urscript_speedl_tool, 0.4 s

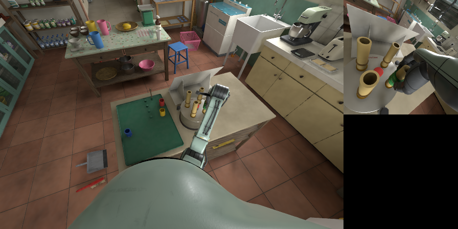R 244 656 571, -5 100 4, 39 -2 92, 38, tips 19 27 149, 32 85 151, 8 83 150, -14 51 67. Base. Head -9 54. Camera 1653, 0 81 59, 100 0 0

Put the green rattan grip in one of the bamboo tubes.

speedl(in_tool([0.000, 0.000, 0.000, 0.00, 0.00, 0.00]), a=5)
rq_move(145)
set_thumb([-0.001, -0.017, 0.001])
set_index([-0.002, 0.014, -0.002])
set_middle([0.000, 0.018, 0.000])
set_ring([0.003, -0.003, 0.016])
set_base([0.000, 0.000, 0.000])
set_head([0.00, 0.00])
